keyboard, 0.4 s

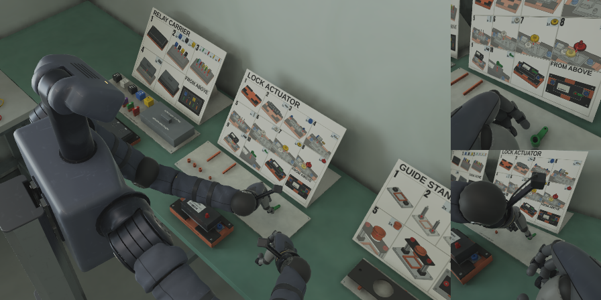R 94 1266 785, -53 81 26, 44 0 90, 15, tips 17 26 106, 17 68 108, 6 43 74, -10 40 66, -22 39 59. L 134 1340 1003, 47 88 7, 13 1 -99, 16, tips 15 -24 125, 16 -68 125, 7 -43 74, -10 -40 66, -22 -39 59. Camera 1388, 0 73 68, 100 1 0

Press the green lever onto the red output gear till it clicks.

R> x1 L> d5 f21 w6 x1
